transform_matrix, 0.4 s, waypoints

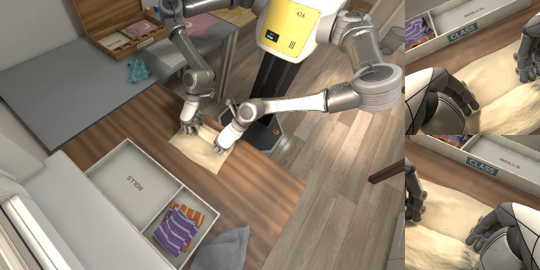R 650 -63 30, -28 24 -93, 96 0 -29, 36, tips 14 24 134, 25 77 136, 7 77 135, -12 77 131. L 645 59 31, -27 -24 -93, -96 0 27, 36, tips 14 -24 134, 25 -77 135, 7 -77 135, -11 -77 131. Base. Camera 1082 261 774, -46 -31 -83, -63 77 6
right matrix: 0.074 0.956 -0.283 0.650 0.971 -0.004 0.240 -0.063 0.228 -0.292 -0.929 0.030; gripper: 0.036; thumb: 0.014 0.024 0.134; index: 0.025 0.077 0.136; middle: 0.007 0.077 0.135; ring: -0.012 0.077 0.131
left matrix: 0.060 -0.962 -0.266 0.645 -0.972 0.005 -0.235 0.059 0.227 0.273 -0.935 0.031; gripper: 0.036; thumb: 0.014 -0.024 0.134; index: 0.025 -0.077 0.135; middle: 0.007 -0.077 0.135; ring: -0.011 -0.077 0.131
base: 0.000 0.000 0.000

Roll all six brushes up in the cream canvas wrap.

right matrix: 0.026 0.996 -0.087 0.651 0.970 -0.004 0.245 -0.063 0.244 -0.091 -0.966 0.034; gripper: 0.037; middle: 0.007 0.078 0.135; ring: -0.012 0.078 0.131
left matrix: 0.013 -0.997 -0.081 0.646 -0.970 0.007 -0.243 0.059 0.242 0.082 -0.967 0.034; thumb: 0.015 -0.025 0.134
